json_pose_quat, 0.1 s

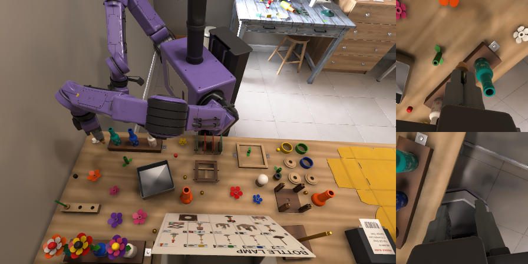R 364 -119 156, 21 1 -98, 3 -100 0, 33. L 487 38 195, 0 0 -100, 3 -100 0, 5. Base. Camera 386 578 833, -32 -48 -81, -87 49 5
{"right": {"position": [0.364, -0.119, 0.156], "rotation": [0.002, -0.994, -0.013, -0.105], "gripper": 0.033}, "left": {"position": [0.487, 0.038, 0.195], "rotation": [0.000, -1.000, -0.014, -0.001], "gripper": 0.005}, "base": [0.000, 0.000, 0.000]}

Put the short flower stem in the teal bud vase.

{"right": {"position": [0.364, -0.119, 0.155]}, "left": {"position": [0.457, -0.006, 0.215], "rotation": [-0.001, -1.000, -0.013, 0.000], "gripper": 0.000}}
